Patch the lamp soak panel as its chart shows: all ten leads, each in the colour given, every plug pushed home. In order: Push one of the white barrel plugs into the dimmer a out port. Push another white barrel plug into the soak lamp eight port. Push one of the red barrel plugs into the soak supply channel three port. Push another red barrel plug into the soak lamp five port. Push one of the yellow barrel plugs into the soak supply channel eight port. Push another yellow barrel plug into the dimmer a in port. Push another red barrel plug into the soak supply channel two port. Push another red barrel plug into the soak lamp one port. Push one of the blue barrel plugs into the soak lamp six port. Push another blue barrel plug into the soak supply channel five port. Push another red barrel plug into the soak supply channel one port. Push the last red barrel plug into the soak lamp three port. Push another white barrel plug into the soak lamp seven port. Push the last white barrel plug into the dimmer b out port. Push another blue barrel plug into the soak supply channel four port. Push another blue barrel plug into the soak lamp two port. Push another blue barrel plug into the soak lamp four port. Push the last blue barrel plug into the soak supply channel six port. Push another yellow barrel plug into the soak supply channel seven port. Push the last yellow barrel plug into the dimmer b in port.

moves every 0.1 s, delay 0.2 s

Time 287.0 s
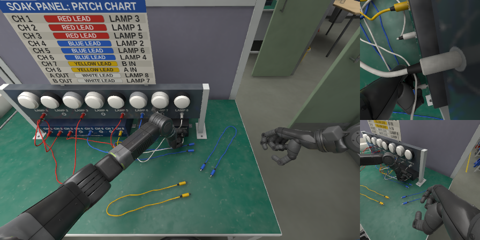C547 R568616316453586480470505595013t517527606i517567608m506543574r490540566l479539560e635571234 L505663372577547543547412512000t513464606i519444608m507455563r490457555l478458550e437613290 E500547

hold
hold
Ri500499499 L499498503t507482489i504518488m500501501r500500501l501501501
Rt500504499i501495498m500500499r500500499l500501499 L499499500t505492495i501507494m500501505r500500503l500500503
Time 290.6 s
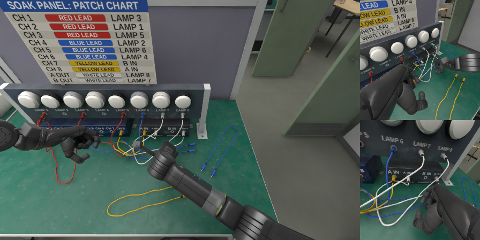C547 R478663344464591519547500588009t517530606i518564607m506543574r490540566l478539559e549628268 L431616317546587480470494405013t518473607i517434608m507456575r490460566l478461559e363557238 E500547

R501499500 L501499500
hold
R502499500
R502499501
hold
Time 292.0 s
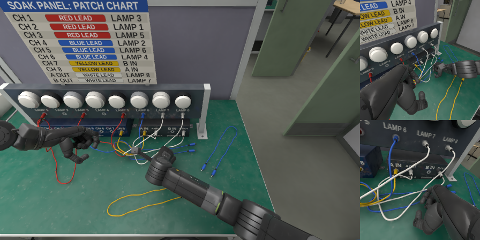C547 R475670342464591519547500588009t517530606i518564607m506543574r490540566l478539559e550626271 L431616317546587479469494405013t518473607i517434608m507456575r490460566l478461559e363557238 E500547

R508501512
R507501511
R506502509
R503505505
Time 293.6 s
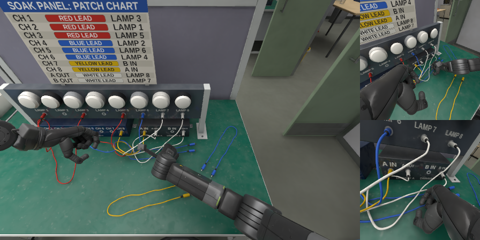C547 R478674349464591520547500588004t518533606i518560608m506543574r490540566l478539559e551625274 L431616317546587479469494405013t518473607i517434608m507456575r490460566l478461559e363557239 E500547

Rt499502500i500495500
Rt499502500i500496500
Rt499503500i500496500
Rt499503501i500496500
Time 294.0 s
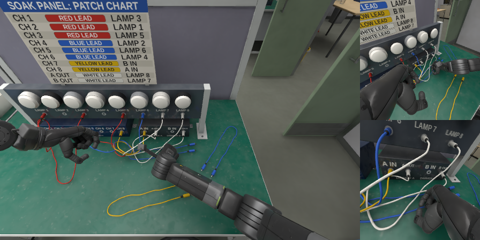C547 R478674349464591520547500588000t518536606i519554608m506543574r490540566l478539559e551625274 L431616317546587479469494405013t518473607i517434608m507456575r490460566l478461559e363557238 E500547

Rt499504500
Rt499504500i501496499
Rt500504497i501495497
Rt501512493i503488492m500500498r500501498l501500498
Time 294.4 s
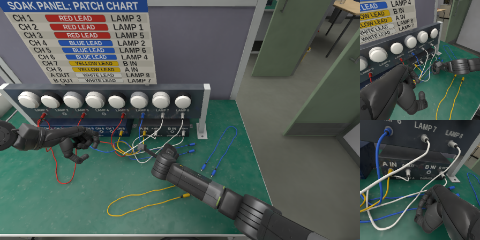C547 R478674349464591520547500588000t518538607i519552608m506543574r490540566l478539559e551625274 L431616317546587479469494405013t518473607i517434608m507456575r490460566l478461559e363557239 E500547

Rt502519487i504483486m500500497r500500497
Rt502520487i505482486m500500497r500500497l501501497
R502502498i504482486m500500497r500500497
R501501495500499500500m500500497r500500497l500500498
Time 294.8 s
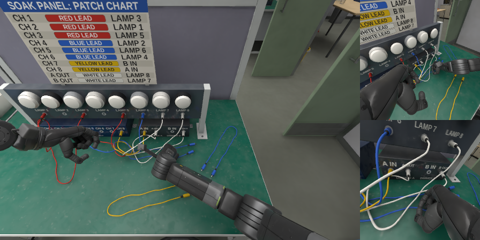C547 R478674348464591520547500588000t519538606i519551607m507543572r490540564l479539558e551625274 L431616317546587479469494405013t518473607i517434608m507456575r490460566l478461559e363557238 E500547

R500499490500497500500t502520486m500500497r500500497l500500498
R499496484500493500500m500500497r500500497l500500498
R499493480500489500500t502521486i504481485m500500497l500501498
R499490477500483500500t501517489i503484488m500500497r500501497l500501498e524500500
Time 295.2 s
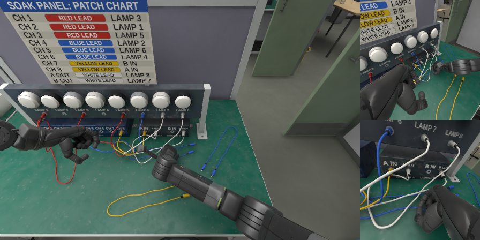C547 R478674347463591519546500589000t519539606i519550608m507544568r490540561l479540555e552625273 L431616317546587479469494405013t518473607i517434608m507456575r490460566l478461559e363557238 E500547

R498489475500478500500t501513492i503488491m500500497l500501498e528497503
R498490478500476500500t500512493i502489492m500500497r500501498l500501498e528494507
R496491482500475500500t501514491i503487490m500501498
R496491486499474500500t501516490i503485489r499501499
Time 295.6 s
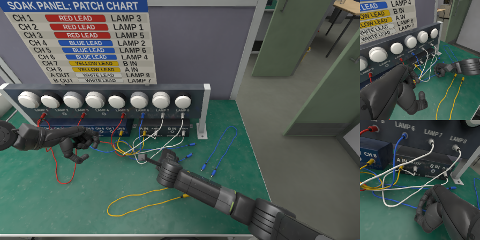C547 R477671337461591511525499597000t519538607i519550608m507544564r490541557l478541552e561626272 L431616317546587479469494405013t518473607i517434608m507456575r490460566l478461559e363557238 E500547

R495491487499474500500i503486489
R496491488500474501500m500501500r500502499
R495491488500474501500t502518488i504484487
R496491489500475500500t502520486i504482485r500501500
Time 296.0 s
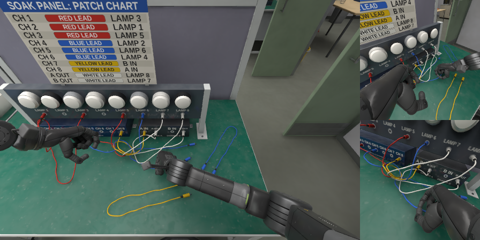C547 R475668330460592496490500599000t519539607i519550608m507545562r490542556l478542551e570622277 L431616317546587479469494405013t518473607i517434608m507456575r490460566l478461559e363557238 E500547

R495491489500474500500t502522485i505481484e510474527
R494491489499474500500
R495492491499476500500
R497494494499485501500
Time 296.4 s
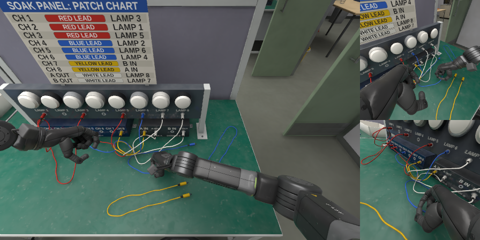C547 R472664325464592482455499589000t519539607i519550608m507545562r490543556l478542551e576614285 L431616317546587479469494405013t518473607i517434608m507456575r490460566l478461559e363557238 E500547

R500497498500494501500
Rt502520486i505482485
Rt501516490i503485489m500500499r500501499l500500499
Rt500511493i502489492
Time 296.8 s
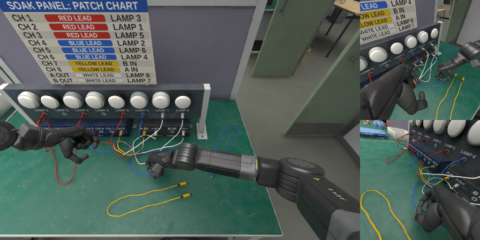C547 R471662322468591474436500577000t519539607i519550608m507545562r490543556l478542551e577606292 L431616317546587479469494405013t518473607i517434608m507456575r490460566l478461559e363557238 E500547

Rr500500499
Ri502489492m500500501
Rl500500501
Rr500500501
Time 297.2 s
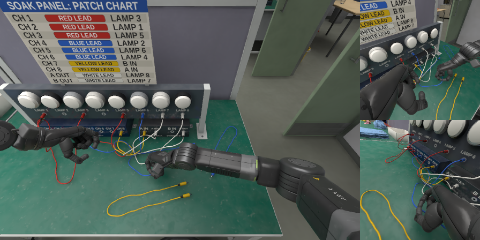C547 R471662322468591474436500577000t519539608i520551609m507545561r490544555l478542550e577606292 L431616317546587479469494405013t518473607i517434608m507456575r490460566l478461559e363557238 E500547

hold
Rl501500500
B500503500
B499509500
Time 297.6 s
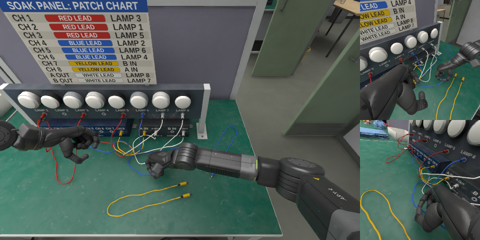C547 R471662322468591474436500577000t519539608i519550609m507545562r490543556l478542551e577606292 L431616317546587479469494405013t518473607i517434608m507456575r490460566l478461559e363557238 E500547

B498516500
B497522500
B497528500
B496533500
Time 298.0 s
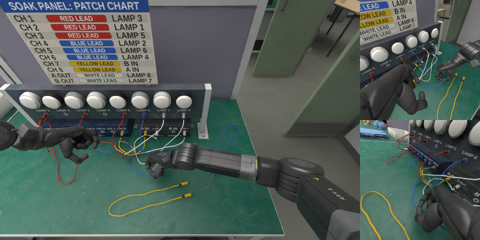C547 R470662322468591474436499577000t519539608i519550609m507545562r490543556l478542551e575606292 L430616317545587479469493405013t518473607i517434608m507456575r490460566l478461559e361557238 E500547

B496539500
B495544499
B494549499
B494552500
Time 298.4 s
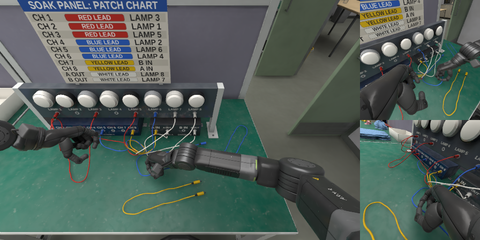C547 R471662322468591474436500577000t519539608i519550609m507545562r490543556l478542551e576606292 L431616317546587479469494405013t518473607i517434608m507456575r490460566l478461559e362557238 E500547

B494556500
B493560500
B493562499
B493564500
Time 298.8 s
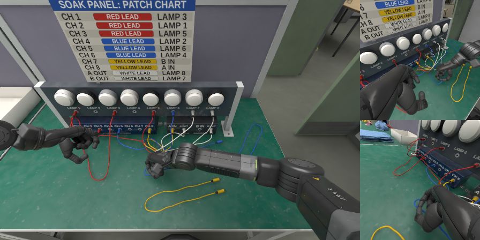C547 R471662322468591474436500577000t519539608i519550609m507545562r490543556l478542551e576606292 L431616317546587479469494405013t518473607i517434608m507456575r490460566l478461559e362557238 E500547

B492565500
B492566500
B493564499
B493564499
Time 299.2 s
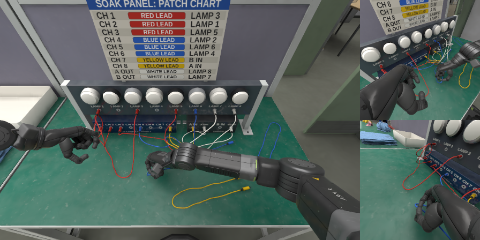C547 R471662322468591474436500577000t519539608i519550609m507545562r490543556l478542551e576606292 L431616317546587479469494405013t518473607i517434608m507456575r490460566l478461559e362557238 E500547

B493562500
B493559500
B493557500
B494554499
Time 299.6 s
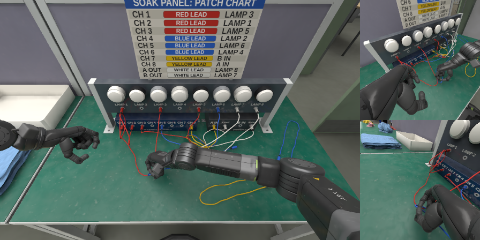C547 R471662322468591474436500577000t519539608i519550609m507545562r490543556l478542551e577606292 L431616317546586479469494405013t518473607i517434608m507456575r490460566l478461559e363557238 E500547

B494550500
B495545500
B495541500
B496535499
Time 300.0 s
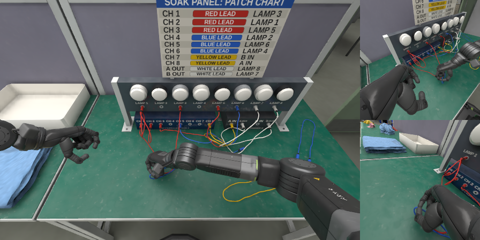C547 R472662322469591474436500577000t519539608i519550609m507545562r490543556l478542551e578606292 L431616317546586479469494405013t518473607i517434608m507456575r490460566l478461559e363557238 E500547

B497529500
B498523500
B498517500
B498511499
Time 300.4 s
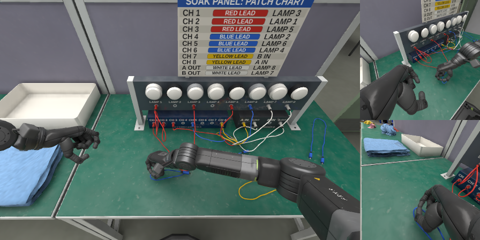C547 R472662322469591474436500577000t519539608i519550609m507545562r490543556l478542551e577606292 L432616317546586479469494405013t518473607i517434608m507456575r490460566l478461559e362557238 E500547

hold
hold
hold
hold
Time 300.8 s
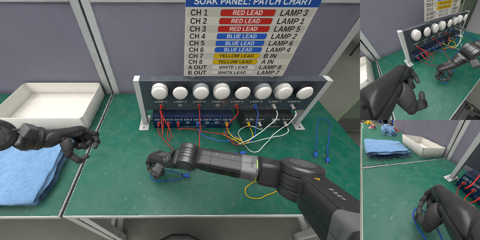C547 R472662322469591474436500577000t519539608i519550609m507545562r490543556l478542551e578606292 L432616317546586479469494405013t518473607i517434608m507456575r490460566l478461559e364557238 E500547

hold
hold
hold
hold
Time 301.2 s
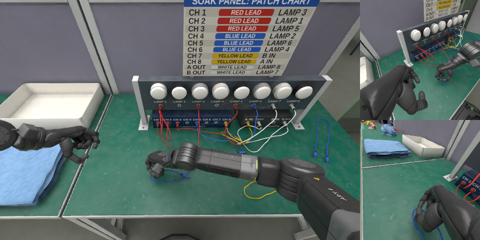C547 R471662322468591474436500577000t519539608i519550609m507545562r490543556l478542551e576606292 L431616317545587479469494405013t518473607i517434608m507456575r490460566l478461559e362557238 E500547

hold
hold
hold
hold
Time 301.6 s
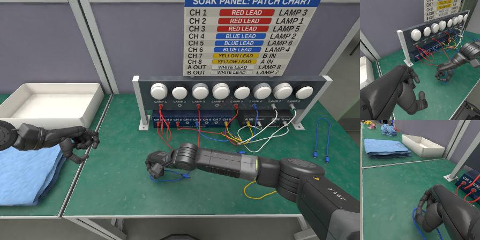C547 R471662322468591474436500577000t519539608i519550609m507545562r490543556l478542551e577606292 L431616317546587479469494405013t518473607i517434608m507456575r490460566l478461559e363557238 E500547

hold
R493501495500496500500
R485503489500492500500
R477505484500488500500
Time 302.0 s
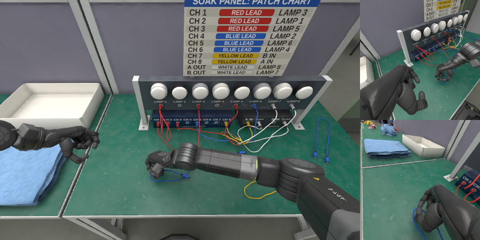C547 R471662322468591474436500577000t519539608i519550609m507545562r490543556l478542551e577606292 L431616317546587479469494405013t518473607i517434608m507456575r490460566l478461559e363557238 E500547

R474508482500486500500
R471511481500484500500
R472513481500485500500
R475513484500487500500t500512492
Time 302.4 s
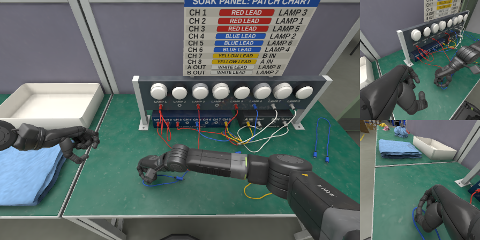C547 R463665316473591470425500566000t519539608i519550609m507545562r490543556l478542551e569606295 L431616317546587479469494405013t518473607i517434608m507456575r490460566l478461559e363557238 E500547

R480512486500489500500
R486510491500493501500t500511493
R491507493500495501500
R495504496
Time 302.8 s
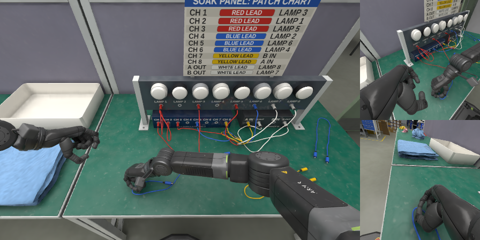C547 R452670309480591465414500550000t519539608i519550609m507545562r490543556l478542551e557605296 L431616317546587479469494405013t518473607i517434608m507456575r490460566l478461559e363557238 E500547

hold
hold
hold
Rt500508497i501492497m500499501l500500501
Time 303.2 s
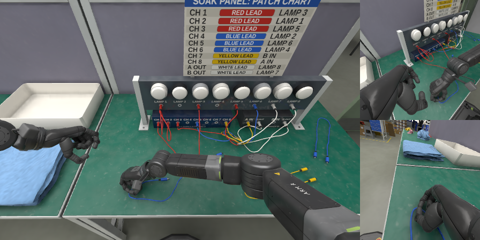C547 R450673308481591464411500546000t519539608i519550609m507545562r490543556l478542551e553606295 L431616317546587479469494405013t518473607i517434608m507456575r490460566l478461559e363557238 E500547

Rt499494509i498510511m500499505r499500503l500500503
Rt498472516i495536517m499501507r500496506l501498506
Rt498464514i495545513m499499509r500497509l501497507
Rt495462507i496544506m500499507r500498506l500499503
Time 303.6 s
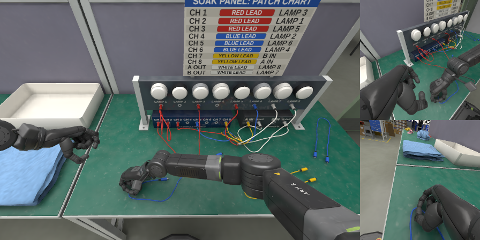C547 R450673308481591464412500547000t519538610i520550612m507544564r490543557l478542552e553606295 L431616317546587479469494405013t518473607i517434608m507456575r490460566l478461559e363557238 E500547

Rt495465500i497539499r500501503l500500502
Rt493471497i497527495r500500502l500500502
Rt489477495i499504499r500500501l500500501
Rt491497499i500492503l501499501
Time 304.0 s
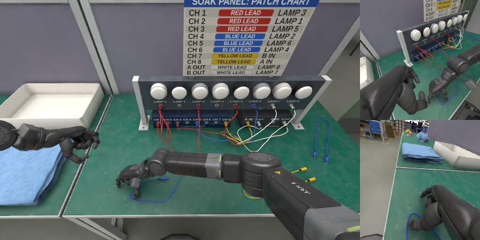C547 R448670309479591464412498547045t522508624i516594625m506544573r490540565l478540557e553606297 L431616317545587479469494405013t518473607i517434608m507456575r490460566l478461559e362557239 E500547

Rt495526505i500473506m500500498r500500498l501500499
Rt498544505i501457505m500500497r500500497l501500497
Rt499552502i502451501m500500497r500500497
Rt498543498i502460497m500500497r500500497l501500497
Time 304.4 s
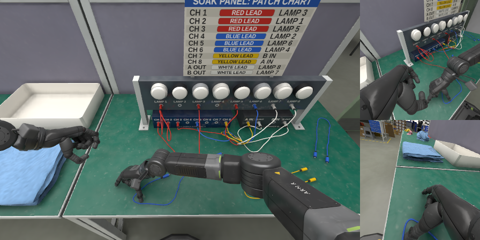C547 R449671308480591464412499547076t518484622i516606624m506544574r490540566l479539559e553606296 L431616317546587479469494405013t518473607i517434608m507456575r490460566l478461559e363557238 E500547

Rm500500497r500500497
Rt497510495i500488494m500500497r500500497l500500498
Rt496493499i499506499m500500497r500500497l500500498
Rt495484502i498517502m500500497l500500498
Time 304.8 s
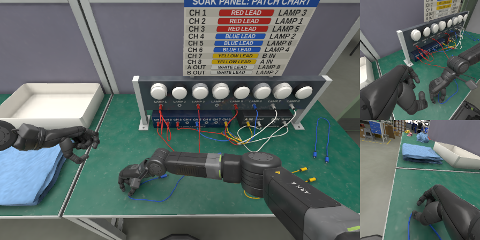C547 R448670308479591464412498547003t520534624i518560625m506544569r490540562l479539555e553606296 L431616317546587479469494405013t518473607i517434608m507456575r490460566l478461559e363557239 E500547

Rt495479503i498521503m500500497r500501497l500501498
Rt495477503i498523503m500500497
Rt495479502i498519502m500501498l500501499
R506509500t495482501i498516501m500501500r499502500l500501500
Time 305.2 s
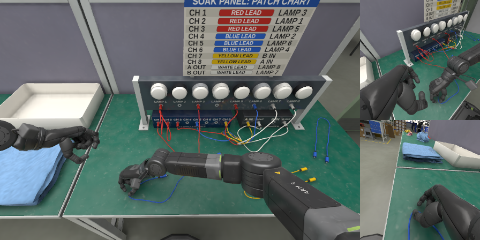C547 R448670308479591464412498547007t521531622i517563623m506544565r490540558l479540553e553606296 L431616317546587479469494405013t518473607i517434608m507456575r490460566l478461559e363557239 E500547

R509507501t494485501i498513501m500500502r500501501l500500502
R511503503t494483501i498515501m500499504r500500503
R513498505t495484501i499515501m500499504r500499503l501499503e508494505
R512490506t495487501m500500504r500499503l501499503
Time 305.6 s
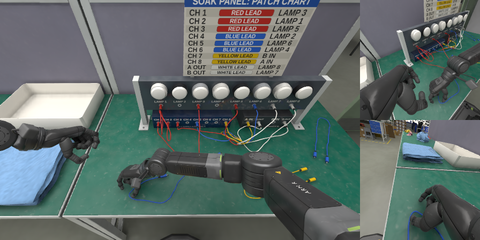C547 R449670308479591464412499547030t520516624i517578624m506545565r490542558l478541552e554606297 L431616317546587479469494405013t518473607i517434608m507456575r490460566l478461559e363557239 E500547

R510480506t497493500m500500503r500500503
R507472504t499497500i500503500m500500506r500499505l500499504
R506469502t500498499 L501499499
R504471500r500500502l500500502
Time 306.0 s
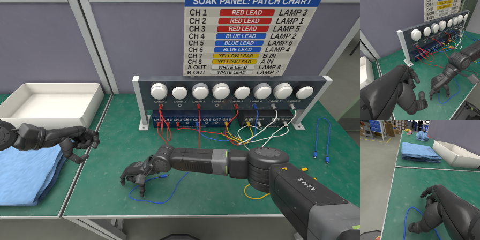C547 R453666310481591464412500547054t515500625i515593625m506544570r490541562l479540556e558602298 L431616317546587479469494405013t518473607i517434608m507456575r490460566l478461559e363557238 E500547

R502475501t500499500r500500501l500500501
R501482500
hold
hold
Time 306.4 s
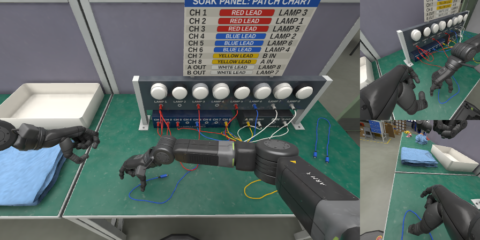C547 R455656311481591464412500547056t515498624i515595625m506544574r490540565l479539559e562598301 L431616317546587479469494405013t518473607i517434608m507456575r490460566l478461559e363557238 E500547

R501499500
hold
R506496500500501500500t500505500i500494499
R516491500500503500500t501508497i500488490
R530486501500505500500t500510491i500487485e531491501
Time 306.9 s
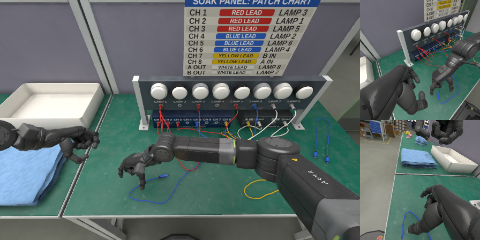C547 R455653311481591464412500547057t515498625i515595625m506544574r490540566l478539559e562597302 L431616317546587479469494405013t518473607i517434608m507456575r490460566l478461559e363557238 E500547

R542481501499508500500t501512484i501489485
R551478502498509500500t500510486i501490492
R556475502498510500500t501511491i501490497
R558476502498511500500t501511496i501494499
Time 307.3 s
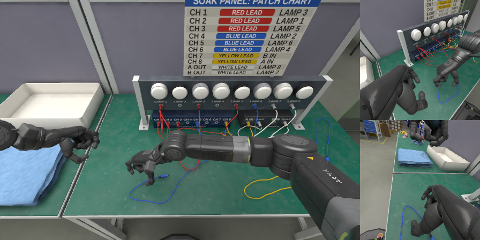C547 R465648312478591465415500553035t516511616i516579611m506544574r490540566l479539559e574594301 L431616317546586479469494405013t518473607i517434608m507456575r490460566l478461559e363557238 E500547

R560476502498512500500t501507499i501495500
R560479502497511500500t500502499i500496500e554480474
R561481502497511500500i500497500e551477471
R561483503498511500500t500500499e550476466 L506502498500498501500
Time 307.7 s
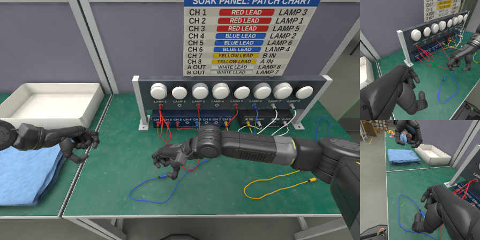C547 R488638313472590467425501566018t517524607i517569608m506544574r490540566l478539559e597589294 L431616317546587479469494405013t518473607i517434608m507456575r490460566l478461559e362557238 E500547

R563485502498512501500t500503500e547477460 L514508496501496501500
R561486502498511501500t500501500i500499499e542476458 L525514493501493501500
R559487502498511501500t500504499i501495498m500500498r500500499l500500499 L534519491502490502500
R555486503498510500500t501500500i500499500m499500500r500501500l501500500 L539522490502488503500
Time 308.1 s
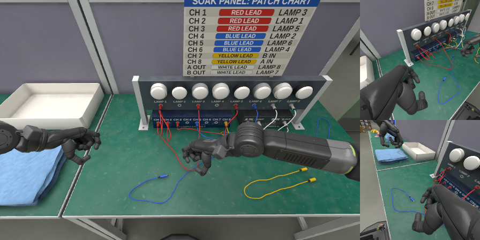C547 R513631314466589470436502577016t517524606i517567608m506544574r490540566l479539559e617580280 L433617317545587481471494404013t518473607i517434608m507456575r490460566l478461559e362558238 E500547

R553487503498510500500t501504499i501497499m500500499r500500499l501500499 L541524490502487502500
R550487502498509501500t500501501i499503501m500500501r500500501l500500501 L540524491502487502500
R553485503498510501500 L544526490503486503500
R557484503498511501500 L547527490503485504500
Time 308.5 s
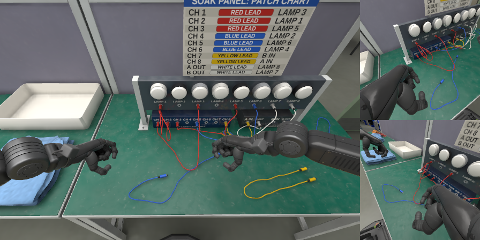C547 R535626315461588473449504586012t517527606i518564607m506543574r490540566l479539559e630570263 L447626313545589489486495401013t518473607i517434608m507456575r490460566l478461559e363568243 E500547

R554484503499510501500 L545525490503485503500
R548486502499509501500 L539522491502486503500
R537488502499507500500 L530518493501489503500
R527491501499505500500 L522513495501493502500
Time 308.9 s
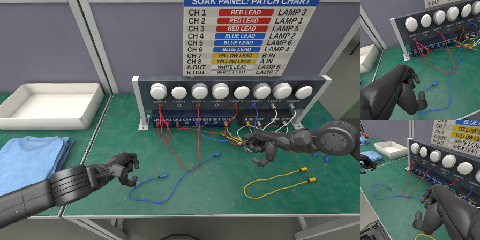C547 R557619317456587477462505592012t517528607i517567608m506543574r490540566l478539560e636561246 L465637309543590501506498400013t518473607i517434608m507456575r490460566l478461559e375595249 E500547

R515494501499503500500 L512508498501496501500
hold
hold
hold
